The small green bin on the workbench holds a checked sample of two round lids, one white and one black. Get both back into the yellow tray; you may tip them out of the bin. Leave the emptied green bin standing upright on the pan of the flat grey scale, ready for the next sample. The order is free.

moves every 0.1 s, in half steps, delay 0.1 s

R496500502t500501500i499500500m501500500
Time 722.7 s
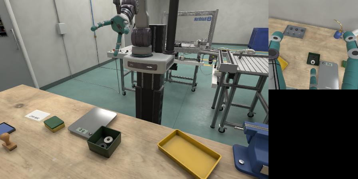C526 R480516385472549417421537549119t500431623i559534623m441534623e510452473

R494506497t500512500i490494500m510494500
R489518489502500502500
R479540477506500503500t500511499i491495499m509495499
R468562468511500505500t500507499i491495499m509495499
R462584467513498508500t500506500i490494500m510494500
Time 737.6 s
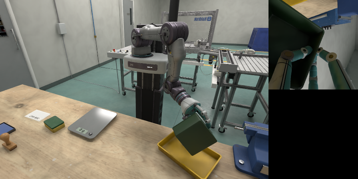C526 R562587352537531412577437510000t500490621i501500620m494503619e539513407

R414472526531538447500
R410478529529540447500
R406480531528544449500
R402484530526546449500
R399488532522548450500
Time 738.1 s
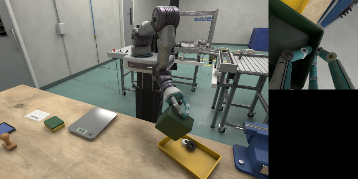C526 R542581359524542412537413469000t500490621i501500620m494503619e528500407

R397494532520550452500
R397498532518552452500
R395504534516552454500
R395506534512554453500
R393510533510556455500
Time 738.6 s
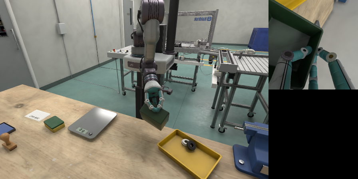C526 R517580367506551414481416449000t500490621i501500620m494503619e514495407

R393514533509558457500
R393518535507558457500
R393520537503558458500
R392522541501560460500
R393522547501560462500
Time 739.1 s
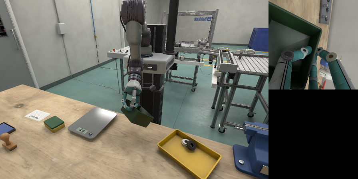C526 R492584375485558420429437468000t500490621i501500620m495503619e498496408

R397524554499560462500
R400524558496562463500
R402524563492562463500
R403524565492564465500
R407528567490564467500
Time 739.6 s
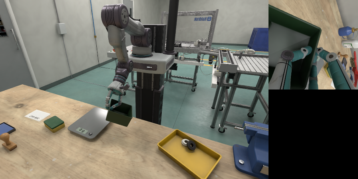C526 R467591388466565432407466514000t500490621i501501621m495503619e479499413

R409528569490564469500
R413532572488564470500
R415534572488562470500
R420534575489556478500
R428532576492548485500
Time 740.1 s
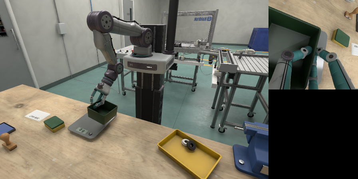C526 R445599405452571449424495565000t500490621i501501621m495503619e462504423

R452528563495532491500
R476520545498518498500
R495512526
hold
hold
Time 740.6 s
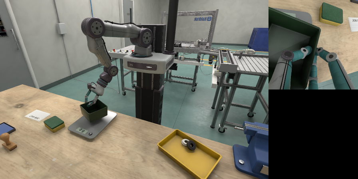C526 R435605418445572458443503582000t500490621i501501621m495503619e452510431

hold
hold
hold
R502500502
hold
hold
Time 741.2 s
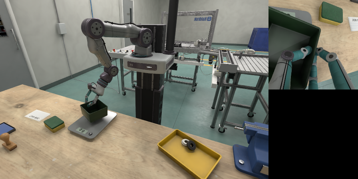C526 R435605418445572459443503582000t500490621i501501621m495503619e452510431

hold
R502504500500500498500
R502510500500502496500
R502520500501502494500
R500526500501504494500
R500524500499502494500
